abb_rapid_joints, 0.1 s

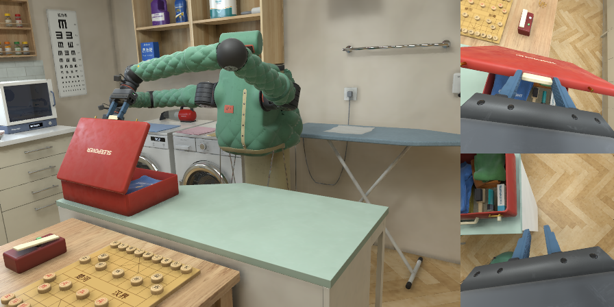R joints 111 103 -106 133 78 -68 22, 545 -544 998, 49 9 -86, 18 -98 0, 27. L joints 113 9 -98 102 72 -83 96, 746 -215 1155, 63 0 -77, 1 -100 0, 60. Torso joints 620. Base. Camera 1809 1148 1375, -78 -57 -24, -58 81 -5
T_ROB_R: MoveAbsJ [111.3,103.4,-106.3,133.4,78.3,-68.1,22.0], vmax, fine, tool0;
T_ROB_R: g_MoveTo 27.5;
T_ROB_L: MoveAbsJ [113.4,8.7,-97.9,101.6,71.9,-83.3,95.7], vmax, fine, tool0;
T_ROB_L: g_MoveTo 59.9;
Set_torso [620.1];
Set_base [0.0,0.0,0.0];

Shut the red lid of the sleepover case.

T_ROB_L: MoveAbsJ [113.3,8.8,-98.0,102.0,71.9,-83.4,95.8], vmax, fine, tool0;
T_ROB_L: g_MoveTo 55.0;
